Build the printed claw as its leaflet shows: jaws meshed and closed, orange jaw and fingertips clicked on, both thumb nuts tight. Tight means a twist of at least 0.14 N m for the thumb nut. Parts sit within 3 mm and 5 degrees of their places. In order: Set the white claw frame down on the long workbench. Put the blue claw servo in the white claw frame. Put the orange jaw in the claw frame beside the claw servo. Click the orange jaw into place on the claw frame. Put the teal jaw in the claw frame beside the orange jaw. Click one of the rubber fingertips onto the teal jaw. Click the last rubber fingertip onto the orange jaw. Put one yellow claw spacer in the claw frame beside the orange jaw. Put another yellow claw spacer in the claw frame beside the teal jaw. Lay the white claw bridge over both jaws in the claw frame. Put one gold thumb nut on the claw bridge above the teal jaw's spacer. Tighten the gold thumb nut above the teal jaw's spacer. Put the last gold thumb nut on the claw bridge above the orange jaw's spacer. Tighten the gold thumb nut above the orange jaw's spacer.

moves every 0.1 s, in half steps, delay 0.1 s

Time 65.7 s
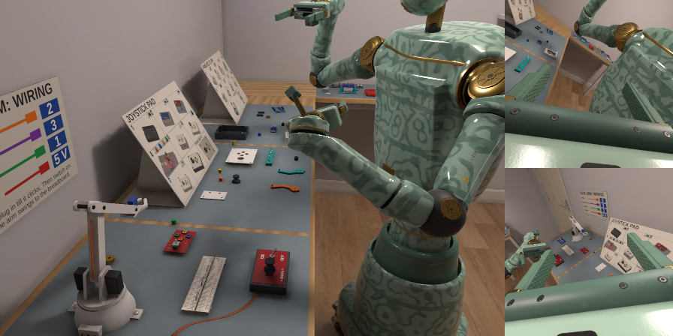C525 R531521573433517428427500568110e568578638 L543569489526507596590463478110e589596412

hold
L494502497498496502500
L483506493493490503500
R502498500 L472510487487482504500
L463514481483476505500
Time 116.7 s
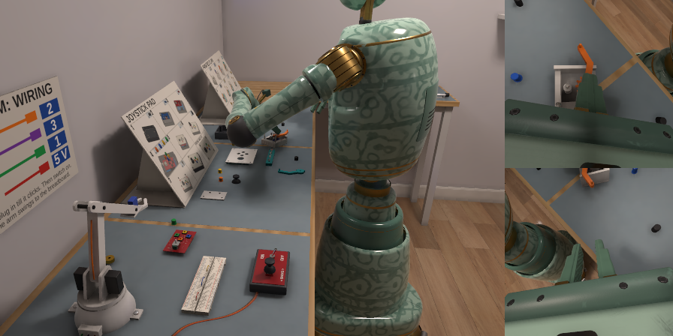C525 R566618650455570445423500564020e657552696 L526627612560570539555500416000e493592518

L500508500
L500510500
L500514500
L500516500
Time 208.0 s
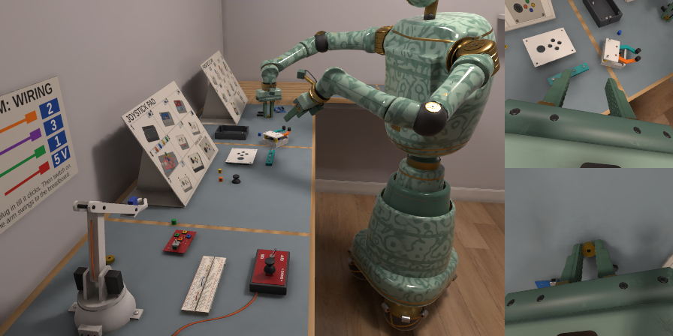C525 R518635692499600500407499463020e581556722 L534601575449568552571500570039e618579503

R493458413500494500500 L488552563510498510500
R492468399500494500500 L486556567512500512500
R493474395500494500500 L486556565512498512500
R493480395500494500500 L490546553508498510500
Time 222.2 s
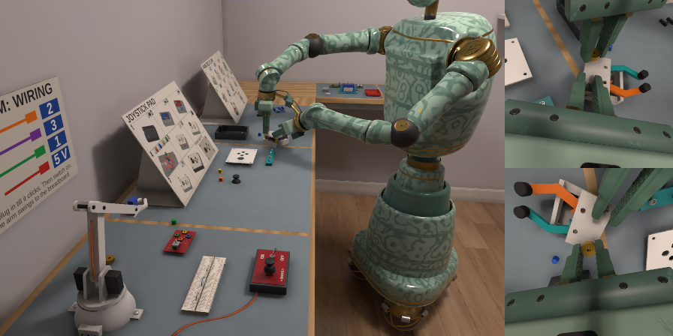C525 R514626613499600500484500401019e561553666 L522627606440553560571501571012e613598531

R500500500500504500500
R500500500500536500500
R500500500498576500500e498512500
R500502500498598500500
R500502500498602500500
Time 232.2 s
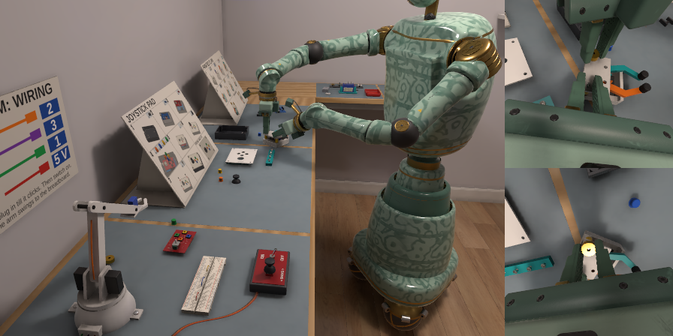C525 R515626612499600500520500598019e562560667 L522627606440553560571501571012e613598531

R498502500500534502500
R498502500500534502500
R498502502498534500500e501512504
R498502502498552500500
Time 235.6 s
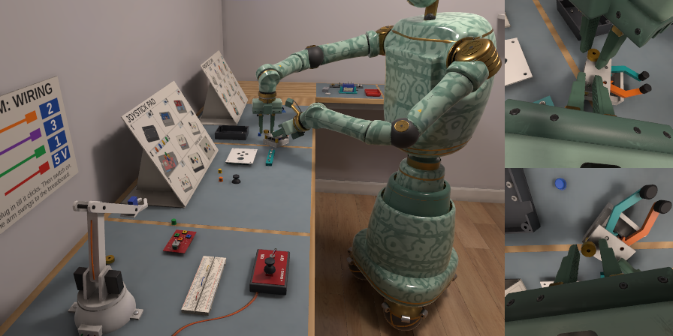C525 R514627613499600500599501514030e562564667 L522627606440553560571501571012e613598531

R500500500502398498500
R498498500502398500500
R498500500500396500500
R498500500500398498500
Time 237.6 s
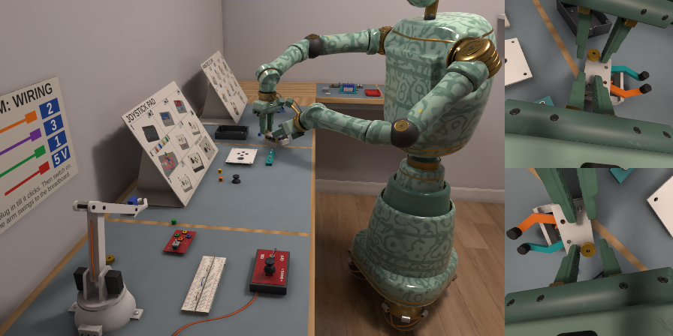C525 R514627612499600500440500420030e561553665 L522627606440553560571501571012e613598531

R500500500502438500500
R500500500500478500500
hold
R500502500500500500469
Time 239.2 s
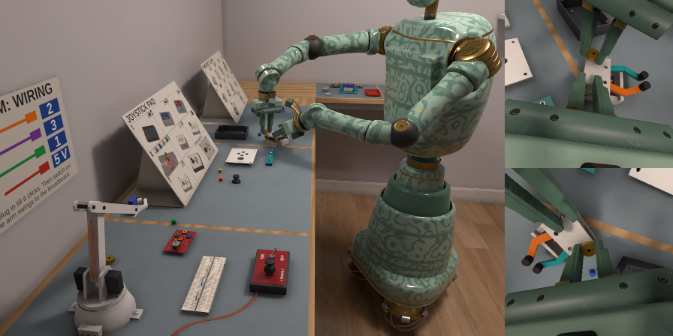C525 R514626612499600500405500470019e561555666 L522627606440553560571501571012e613598531

R500502500498602502500
R500502500498602502500
R500502500498602502500
R500502500498600502500
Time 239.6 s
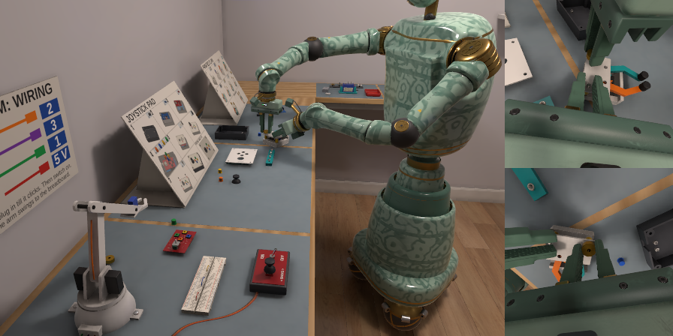C525 R514626612499600500411499546019e561556666 L522627606440553560571501571012e613598531

R500502500498602500500
R500502500498600500500
R500502500498576500500
R500502500498548500500
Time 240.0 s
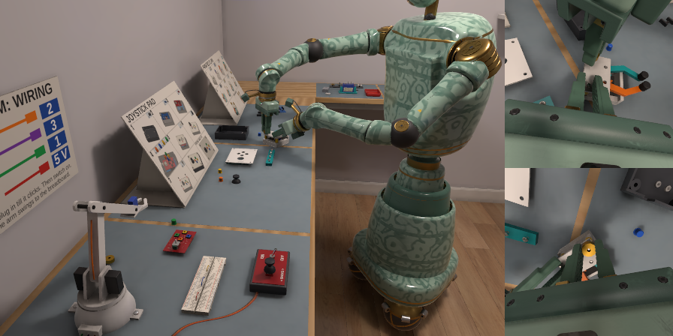C525 R514626612499600500468499595019e561558667 L522627606440553560571501571012e613598531

R500502500498536500500
R500502500498534500500
R500502500498534500500
R500502500498536500500
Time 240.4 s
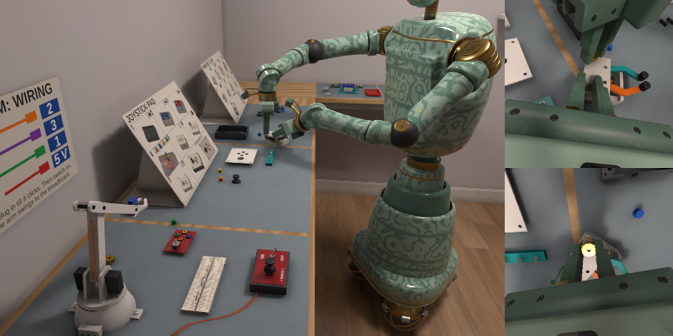C525 R514626612499600500500500600019e561559667 L522627606440553560571501571012e613598531

R500502500498560502500
R500502500498586502500
R500502500498598500500e502518500
R500502500498602500500
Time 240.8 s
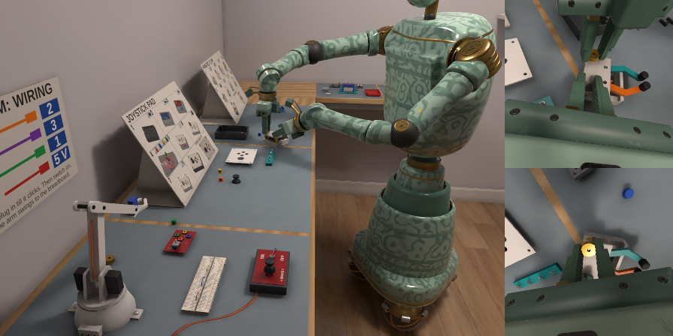C525 R514626613498600500545501589019e561560667 L522627606440553560571501571012e613598531

R500502500498604500500
R500502500498602502500
R500502500498602502500
R500504500496602501500
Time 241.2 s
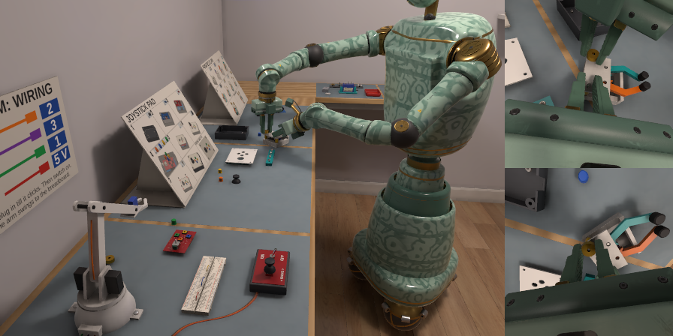C525 R514626613499600501595501531019e562563667 L522627606440553560571501571012e613599531

R500504500498602502500
R500504500498602502500
R500504500498602502500
R500504500498598502500
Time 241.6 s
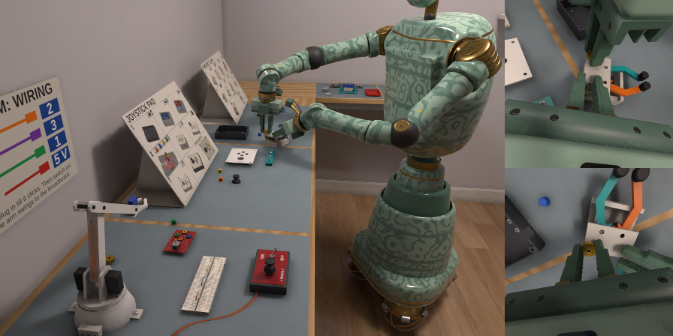C525 R514626613499600501589501455019e562566667 L522627606440553560571501571012e613599531

R500504500498564500500
hold
R500504500500504500500
hold
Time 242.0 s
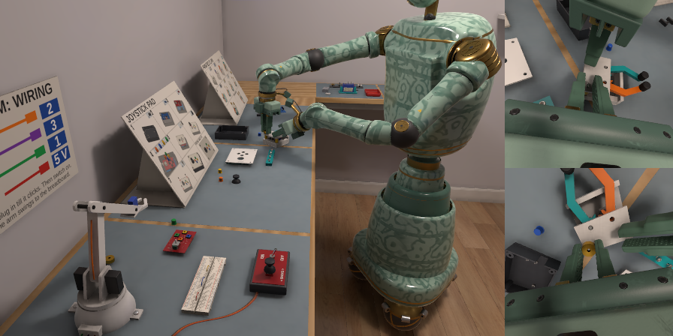C525 R514626612499600500558501419019e563567667 L522627606440553560571501571012e613599531

hold
R498500500500500500500
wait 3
R500500500500500500511
hold
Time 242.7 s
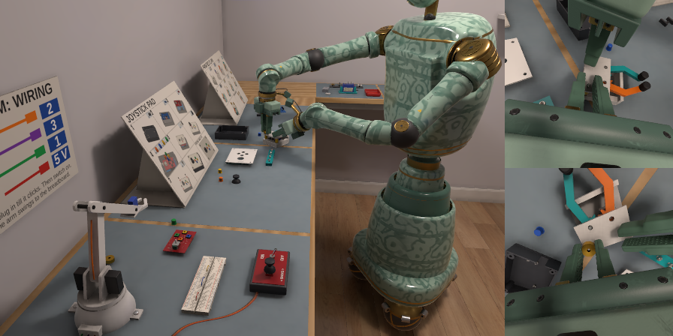C525 R514626612499600501557501418019e563567667 L522627606440553560571501571012e613599531

R498500500500498500500
R498502500500466500500
R500504500500424498500
R500502502500404498500
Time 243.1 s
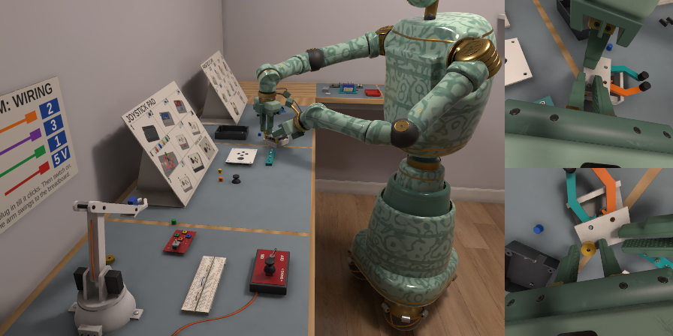C525 R514626612499600501566501425030e563567667 L522627606440553560571501571012e613599531

R498500502502400500500
R498500500502396500500
R500500500502398498500
R498500500502400498500
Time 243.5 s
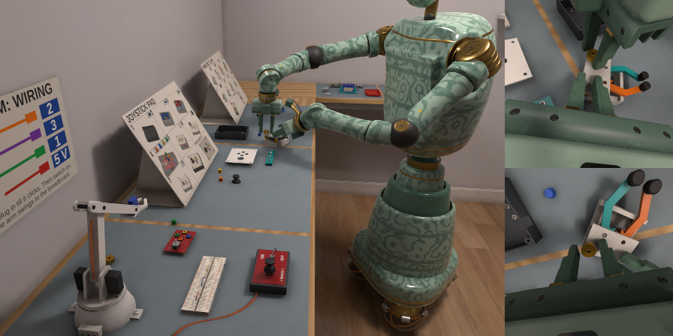C525 R514627613499600500600501492030e562564667 L522627606440553560571501571012e613599531

R498500500500398498500
R498500500500398500500
R500500500502400500500
R500500500502398498500
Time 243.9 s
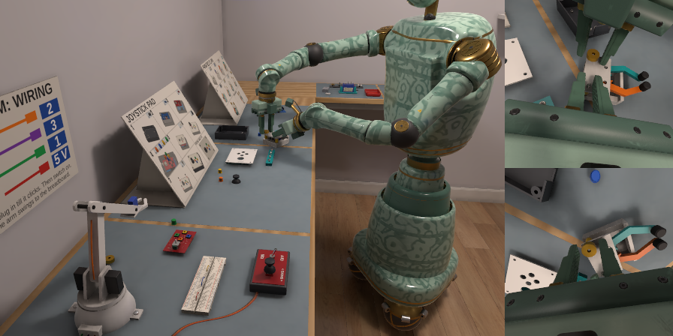C525 R514627613499600500577501564030e562562667 L522627606440553560571501571012e613599531

R498500500502398498500
R498500500502398500500
R500500500500398500500
R498500500500398498500
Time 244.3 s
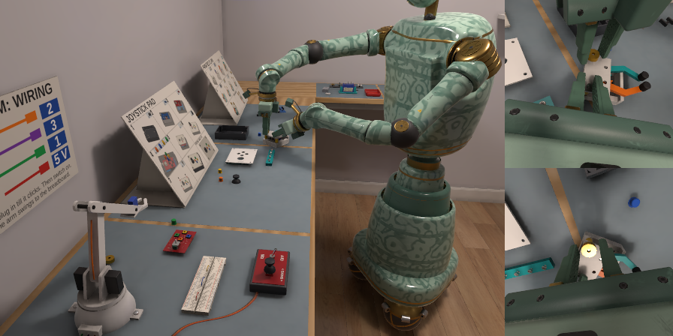C525 R514627613499600500509500600030e561559667 L522627606440553560571501571012e613599531

R498500500502398498500
R500500498502398500500
R500500500500400500500
R498500502500400498500
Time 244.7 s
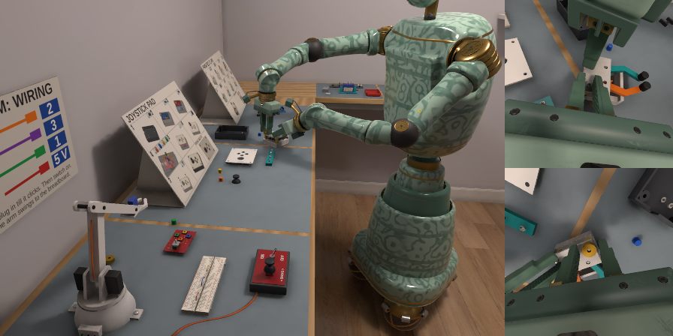C525 R514627612499600500436499576030e561557667 L522627606440553560571501571012e613599531

R498500500502398500500
R500500500502398500500
R500500502502400498500
R498500500502398498500
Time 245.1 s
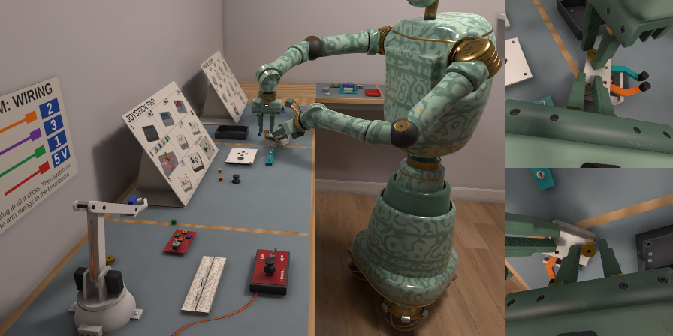C525 R515627612499600500400499509030e561555666 L522627606440553560571501571012e613599531

R498500498502400500500
R500500500500430500500
R500500502500472498500
hold
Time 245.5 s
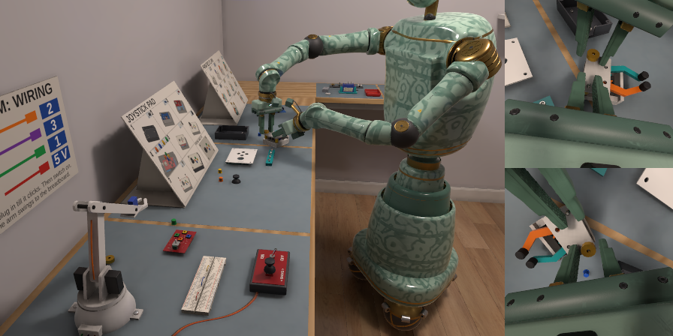C525 R515627612499600500417499444030e561554666 L522627606440553560571501571012e613599531

R498500500500500500469
hold
R500502500
hold
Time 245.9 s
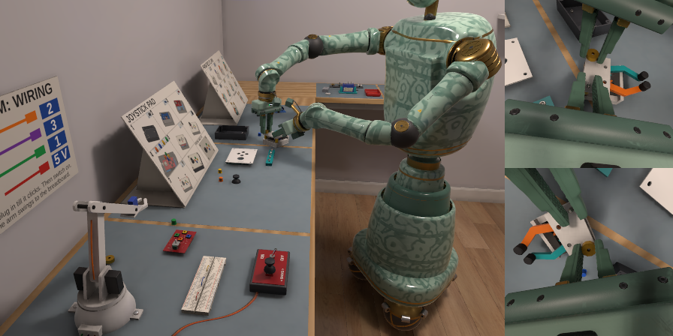C525 R514627613500600500419500441019e561554666 L522627606440553560571501571012e613599531

R500502500500502500500
R500502500500534500500
R500502500498578500500
R500502500498600500500
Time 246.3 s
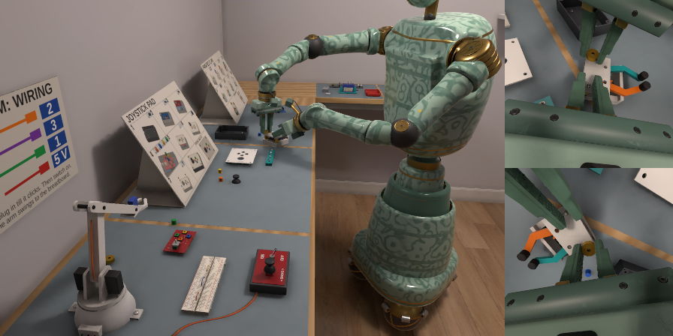C525 R514627613500600500409500458019e561554666 L522627606440553560571501571012e613599531

R500502500498606502500
R500502500498608502500
R500502500498606502500e501516506
R500502500498606502500
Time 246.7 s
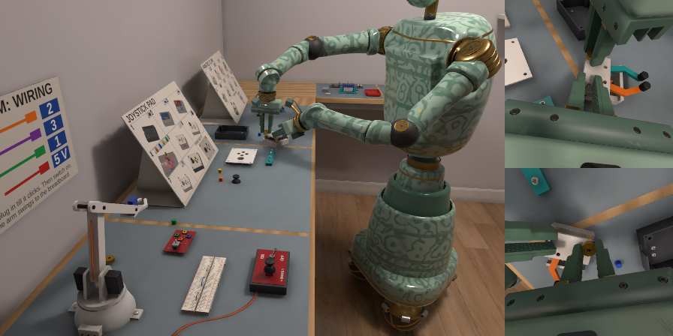C525 R514627613499600500407499538019e561555666 L522627606440553560571501571012e613599531

R500502500498608502500
R500502500498610500500
R500502500498608500500
R500502500498608502500
